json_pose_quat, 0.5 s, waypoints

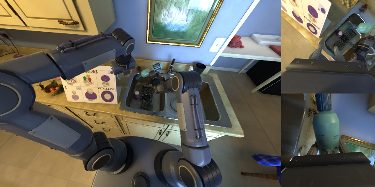R 716 44 1050, 92 39 0, -14 34 93, 60. L 428 180 1217, 24 20 -95, 65 -76 0, 42. Base. Head 10 53. Camera 47 14 1586, 59 10 -80, 17 -99 0
{"right": {"position": [0.716, 0.044, 1.050], "rotation": [0.493, 0.271, 0.654, 0.506], "gripper": 0.060}, "left": {"position": [0.428, 0.180, 1.217], "rotation": [0.053, -0.927, -0.340, -0.148], "gripper": 0.042}, "base": [0.000, 0.000, 0.000], "head": [0.173, 0.923]}

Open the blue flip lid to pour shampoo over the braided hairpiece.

{"right": {"position": [0.742, 0.045, 1.051], "rotation": [0.647, 0.010, 0.708, 0.283], "gripper": 0.058}, "head": [0.174, 0.922]}
